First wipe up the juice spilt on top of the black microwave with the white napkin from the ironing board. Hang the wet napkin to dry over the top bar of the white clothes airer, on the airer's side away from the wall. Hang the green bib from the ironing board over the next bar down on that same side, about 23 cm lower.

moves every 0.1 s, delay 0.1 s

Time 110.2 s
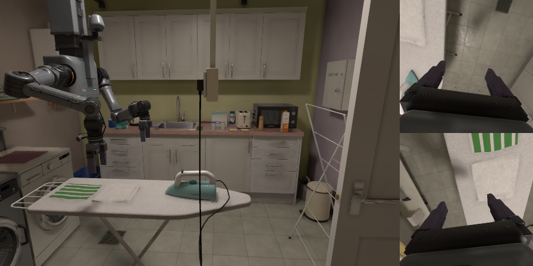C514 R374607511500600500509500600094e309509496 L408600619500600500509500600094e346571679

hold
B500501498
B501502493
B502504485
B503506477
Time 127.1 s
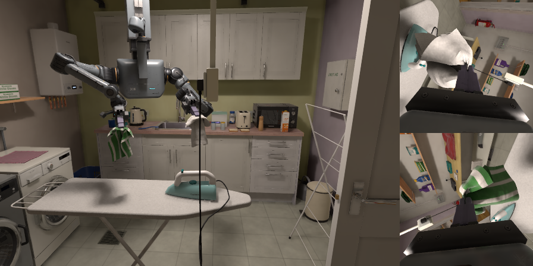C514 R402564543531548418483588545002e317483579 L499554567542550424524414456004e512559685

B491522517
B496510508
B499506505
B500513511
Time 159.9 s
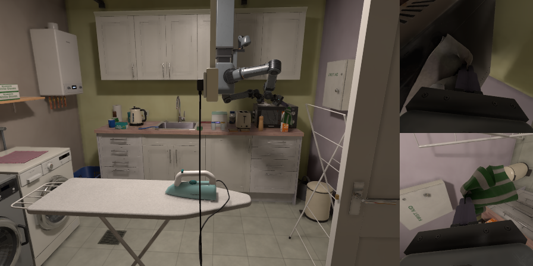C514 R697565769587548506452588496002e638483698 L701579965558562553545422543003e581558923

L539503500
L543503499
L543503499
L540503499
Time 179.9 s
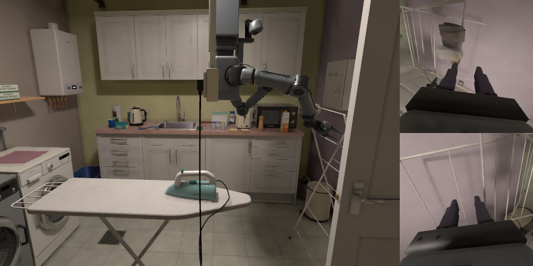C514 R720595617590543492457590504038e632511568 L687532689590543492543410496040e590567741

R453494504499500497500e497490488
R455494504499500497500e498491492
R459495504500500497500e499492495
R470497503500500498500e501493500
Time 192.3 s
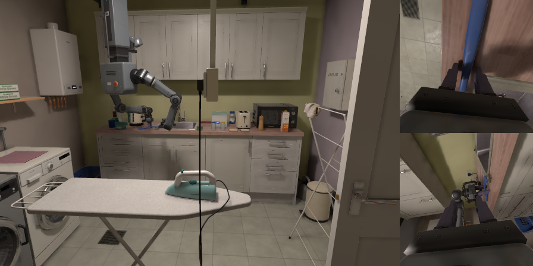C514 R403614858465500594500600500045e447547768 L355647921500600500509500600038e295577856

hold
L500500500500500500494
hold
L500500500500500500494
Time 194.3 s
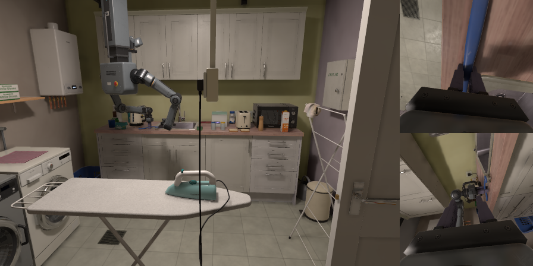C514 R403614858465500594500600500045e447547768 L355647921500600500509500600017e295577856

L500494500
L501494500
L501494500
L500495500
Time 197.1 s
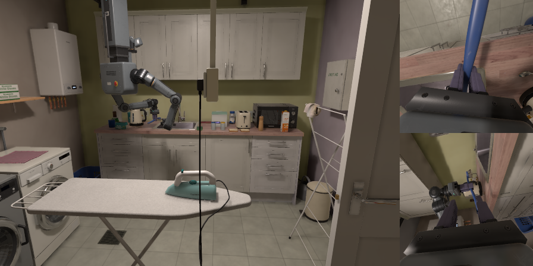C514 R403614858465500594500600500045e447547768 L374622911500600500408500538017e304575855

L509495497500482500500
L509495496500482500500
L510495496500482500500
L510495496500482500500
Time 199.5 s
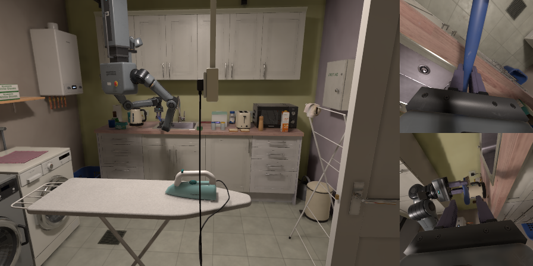C514 R397616876465493593498600506045e437557777 L385616907500600500406500465017e312570859

R494499513
R495499512
R497499509
R498500506
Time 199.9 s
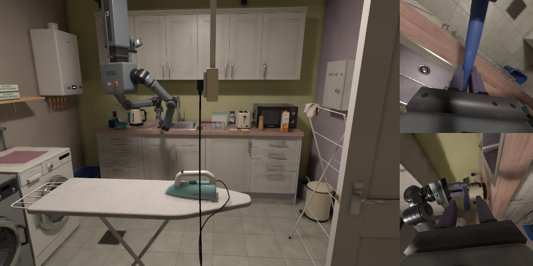C514 R395616881465493593498600506045e436557780 L385616907500600500406500465017e312570859

R499500503
hold
hold
hold
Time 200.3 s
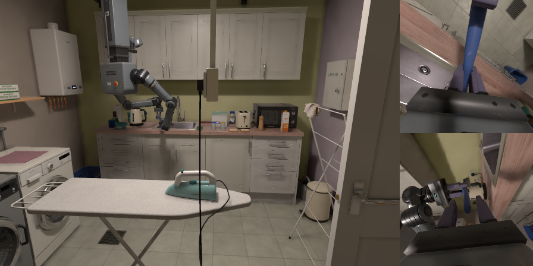C514 R394616882465493593498600506045e435558780 L385616907500600500406500465017e312570859

hold
R500500500500500500460
R500500500500500500460
R500500500500500500460
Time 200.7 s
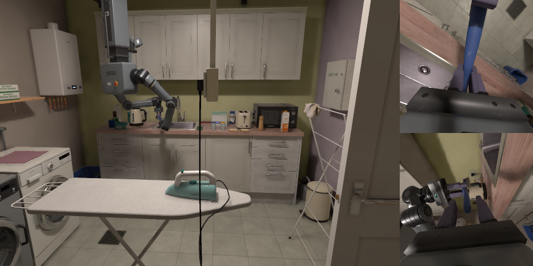C514 R394616882465493593498600506043e435558780 L385616907500600500406500465017e312570859

R500500500500500500460
R500500500500500500472
R500500500
hold
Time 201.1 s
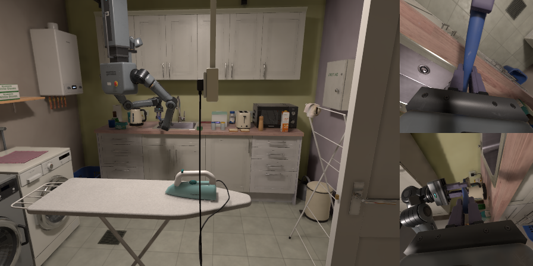C514 R394616882465494593498600506015e435557780 L385616907500600500406500465017e313570859

hold
L500500500500500499500
hold
hold
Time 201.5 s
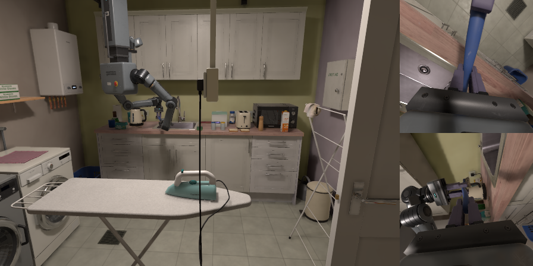C514 R394616882465494593498600506015e435557780 L385616907500600500406500465017e312570859

hold
hold
hold
L500500500500500500532
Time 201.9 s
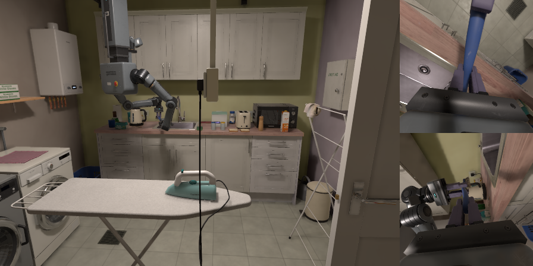C514 R394616882465494593498600506015e435557780 L385616907500600500406500465017e312570859

hold
hold
hold
hold
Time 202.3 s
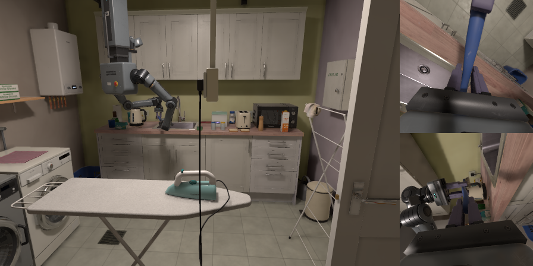C514 R394616882465494593498600506015e435557780 L385616907500600500406500465039e312570859

hold
hold
hold
hold
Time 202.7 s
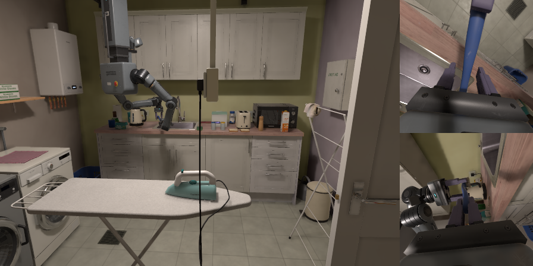C514 R394616882465494593498600506015e435557780 L385616907500600500406500465049e312570859

hold
hold
hold
hold
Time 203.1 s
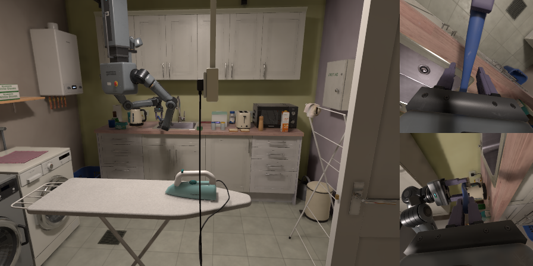C514 R394616882465494593498600506015e435557780 L385616907500600500406500465049e312570859

hold
hold
hold
Le497503495
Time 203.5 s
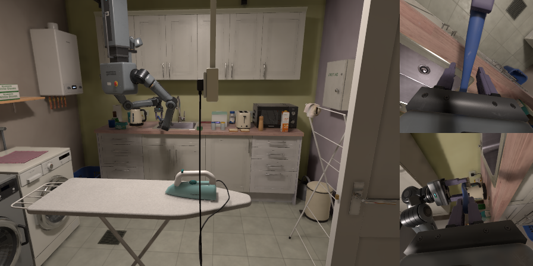C514 R394616882465494593498600506015e435557780 L385616907500600500406500465049e312570859

hold
hold
R500500500 L501498500e498503495
R500501500 L500494500
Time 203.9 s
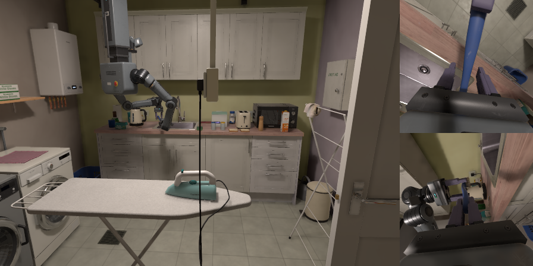C514 R395616882465494593498600506015e435558780 L386616907500600501406500465049e311571857

R500503500 L499490500
R500504500 L500485500
R500505500 L501482500
R501505500 L500480500
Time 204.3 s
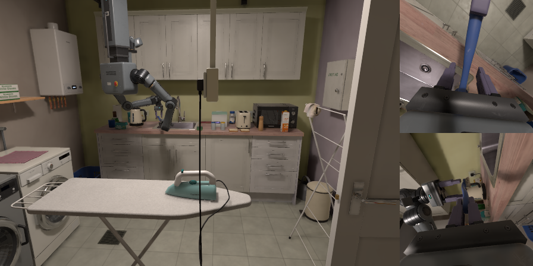C514 R395618882465494593498600506015e434559780 L385610906500600501406500465049e311571857

R505504496500502500500 L499481500500501500500
R510502491499506500500 L499484501500502499500
R520500483498510501500e509495486 L497491501501505499500
R528498477497513501500 L495497501502509500500
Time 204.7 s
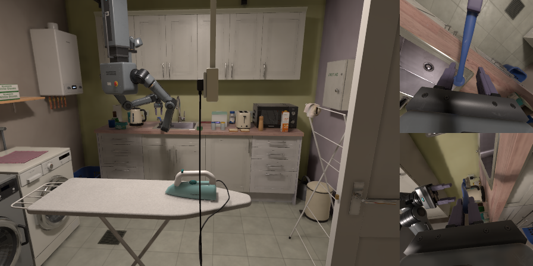C514 R399619878473496596498600504015e435559777 L385603907501600501405502469049e311571858

R533497473496516501500 L494502501503511500500
R535496470495517501500 L493506501504513499500
R535496469495517501500e513490473 L492507502504514499500
R536495469496517500500e510490476 L492507502504514499500
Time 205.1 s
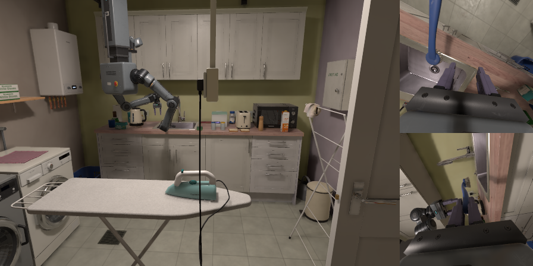C514 R414618864498503600496600497015e442554764 L382605907503600506401504488049e306574857

R536496470496517500500e507492474 L493507503504513499500
R536496469495518501500e504494468 L492508502504513499500
R536496468495518501500 L493507501504514499500
R535496468496517501500e501494471 L493507501503514499500
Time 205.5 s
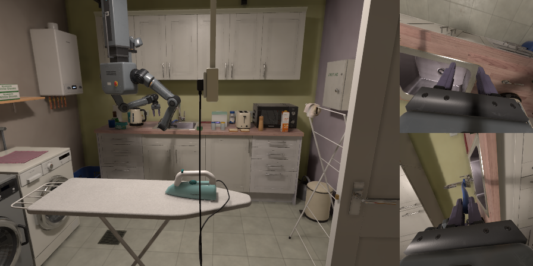C514 R430616850525512596494599490015e444551751 L378608908506599511401505510049e301576854

R535495468496517500500e498496467 L493507502504514499500
R535496467496517500500e496496467 L492507502504514499500
R534497465496517501500e494496470 L492507502504513499500
R532498464496517501500e492497470 L493507502504513499500
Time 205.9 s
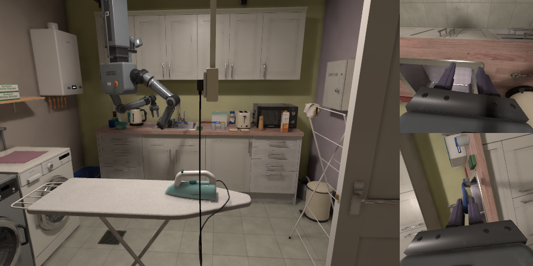C514 R445614835549518585489598485015e442548737 L375611909511598515405506531049e296579851

R528502461497517502500e488500470 L493507501504514499500
R523505457498516503500e485501471 L493507501503514499500
R520507454499516503500e484501472 L493507502503514499500
R520508453499516503500e483501473 L493507501504514498500
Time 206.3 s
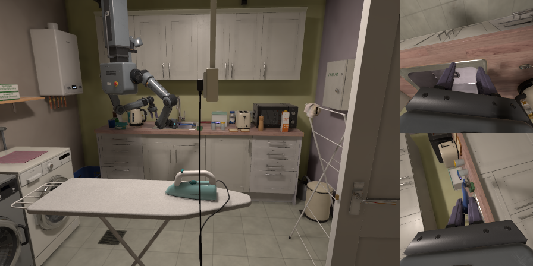C514 R456616816568524569481597485015e436548724 L372614910516597518414505551049e293580847

R519509452499516504500e483500474 L493507501504513499500
R518509452499516504500e482499475 L493507501504513499500
R518508453499516504500e481499476 L493507502504514499500
R518508452499516504500e481498476 L493508501504514499500
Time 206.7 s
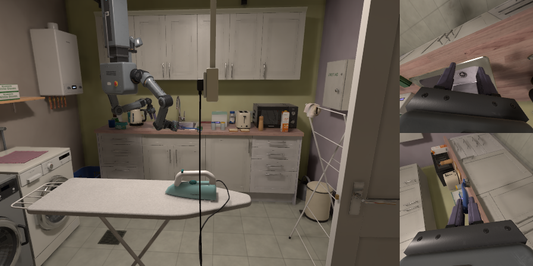C514 R464620794581530550471595489015e428547713 L369618911522596519427503568049e289582842

R518508451499516503500e480498477 L493507501504513499500
R518508452499516503500e479497479 L493507501504513499500
R517509452499516504500e479497480 L493506501504514499500
R517509452499516504500e487495485 L493507501504514499500
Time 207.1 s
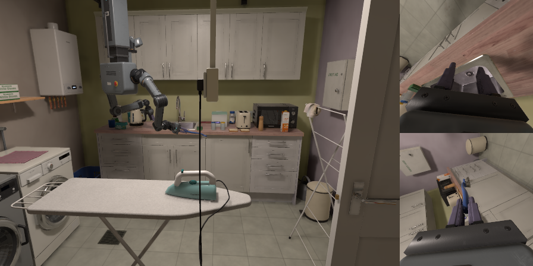C514 R471624772589536529463593496015e419545703 L365621911528594520443500582049e287582838

R517508451499516503500 L493507501503513499500
R518507452499516503500 L493507501503513499500
R517508452499516504500 L493507501504514499500
R516509451499516504500 L493507501504514499500
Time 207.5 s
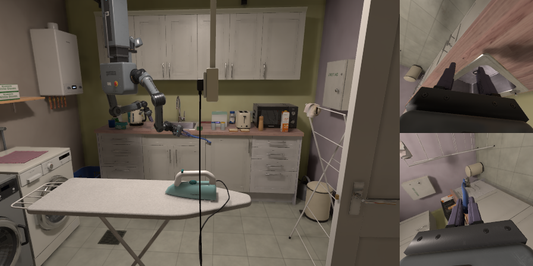C514 R478628750591542506458590504015e419541700 L362624912534592518462496592049e287583834

R516508452499515504500 L493507501504514498500
R516508452499515504500e509485497 L493507500504514498500
R515508451499516504500e510486499 L493507500504513499500
R515508452498516504500e506487497 L493507501503513499500
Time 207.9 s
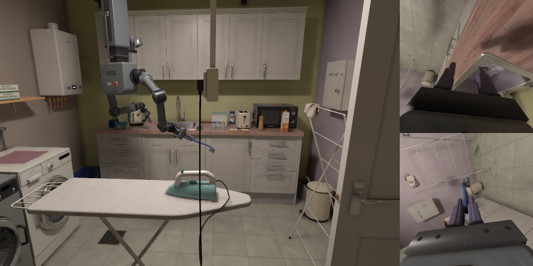C514 R485632728586548484454588514015e422535698 L359627912540590516482490598049e288583832

R514508454498515504500 L493506501503512499500
R513507458499514503500 L495505500503511499500
R509505468500510502500 L496504500502508500500
R505503480500507502500 L498502501501504500500
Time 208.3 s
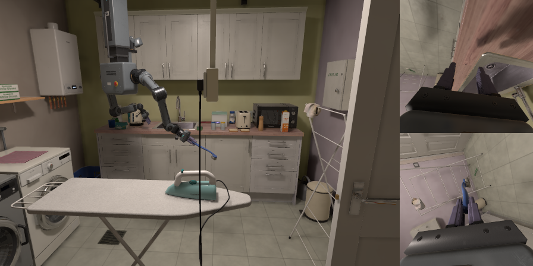C514 R490635710579551466453586522015e421531695 L357629912543589513498486599049e289583833

R502501491 L499501501501502500500
R501500498
hold
hold
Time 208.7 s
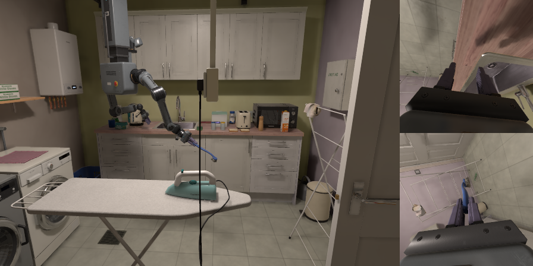C514 R491635708577552464453585523015e420531694 L356630912543589513500486599049e288583833

hold
hold
B500498500
B499494501
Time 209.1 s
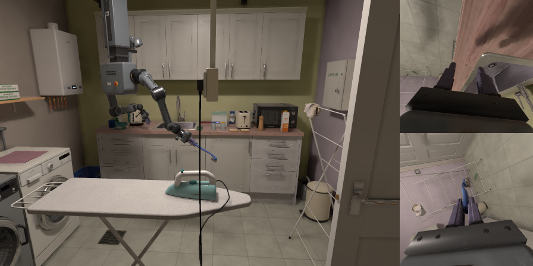C514 R491636708577552464453585523015e420531694 L357630912543589513500486599049e289583833

R501499499499500499500 B498489503
B496483505
B495477506
R501499499500500500500 B494472507
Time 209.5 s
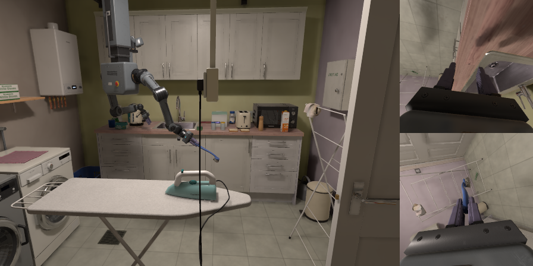C514 R497636705578552464453586522015e426531690 L360630907543589514499486599049e293583827

L501500499 B493467509
B492462510
B491457511
B490452513
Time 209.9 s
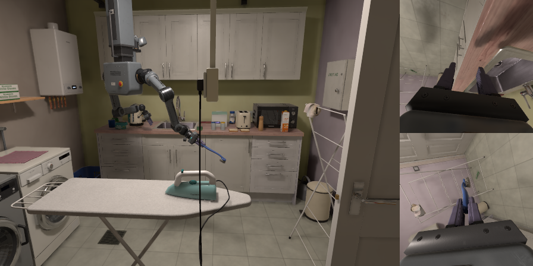C514 R511635698579552467452585520015e441531681 L368630896543589515496486599049e304583814

B490448514
B489444515
B488441515
B487438516
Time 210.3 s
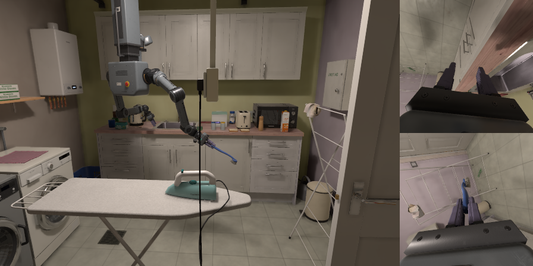C514 R533635688580552471451586518015e463531669 L381630880542589517491486599049e320583795

B487436517
B487434518
B487432518
B486430518
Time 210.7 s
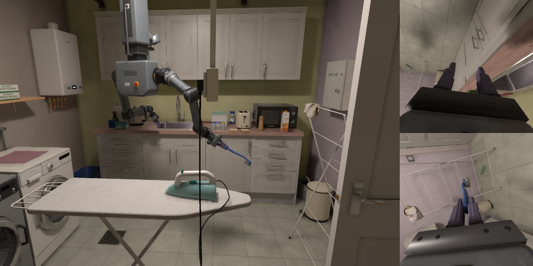C514 R559635679582552475451585516015e491531655 L397630862541589519486486598049e341583774

B486430518
B486430519
B486430519
B486430518
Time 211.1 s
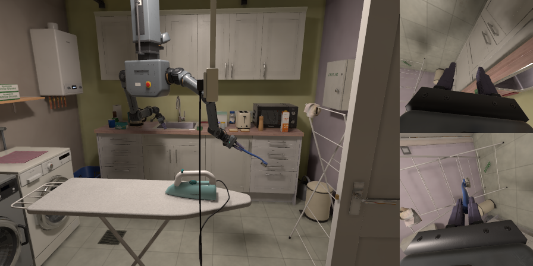C514 R587635670583552480450586513015e520531643 L415630843540589521480486597049e364583752

B486431518
B487433518
B487436517
B488439516
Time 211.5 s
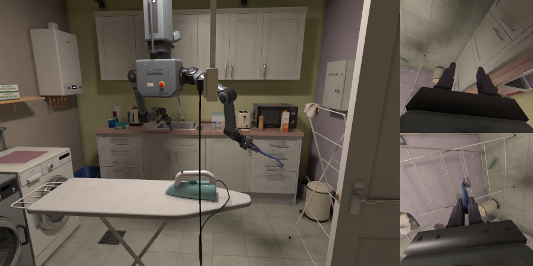C514 R615635663584552484449586510015e550531632 L433630826539589524475486596049e387583733

B488441516
B489444515
B489448514
B490453512
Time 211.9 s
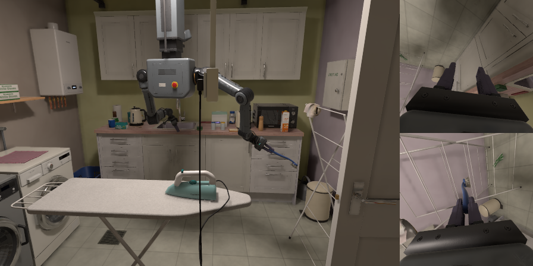C514 R639635658585552488449586507015e574531624 L449630813538589525470486594049e408583718

B491457511
B492461510
B493466509
B494472508
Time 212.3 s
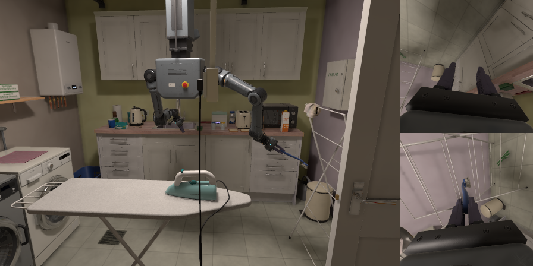C514 R655635655585552491449586506015e592531620 L461630804537589527467486593049e422583707

B496478506
B497483504
B497489503
B498495502
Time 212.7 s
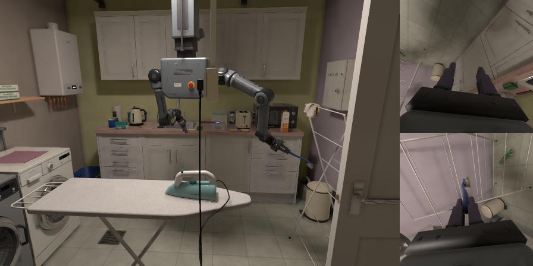C514 R663635655585552492448586505015e600531618 L466630801536589527466486593049e429583703

hold
hold
hold
hold
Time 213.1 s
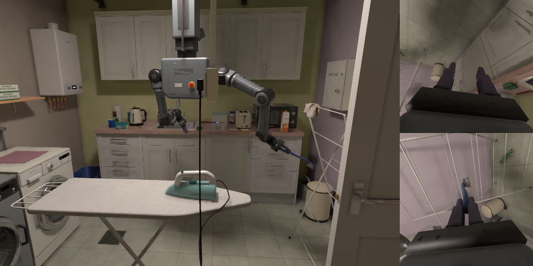C514 R662635655585552492448585505015e600531618 L466630801536589527466486593049e429583703

R500500500
R500502500 L500502500
R500505500e500505500 L500505500e500505500
R500508500e501508500 L500508500e501510500
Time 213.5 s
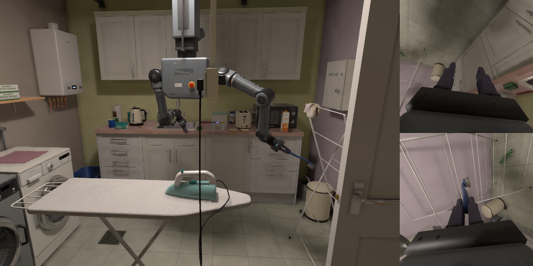C514 R662637655585552492448585505015e600532618 L466631801536589527466486593049e429583703

R500510500e501511500 L500511500e501513500
R500513500e500514500 L500514500e501514500
R500517500e500517500 L500517500e501517500
R500520500e500520500 L500520500e499520500
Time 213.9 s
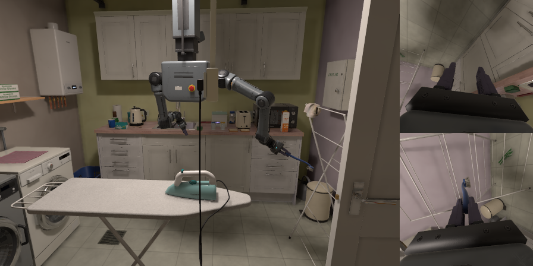C514 R662643655585552492448585505015e600539618 L466637801536589527466486593049e429590703

R500523500e499523500 L500523500e498521500
R500525500e498525501 L500525500e496521499
R500523500e499523501 L500524500e497520500
R500521500e499521500 L500522500e498520500
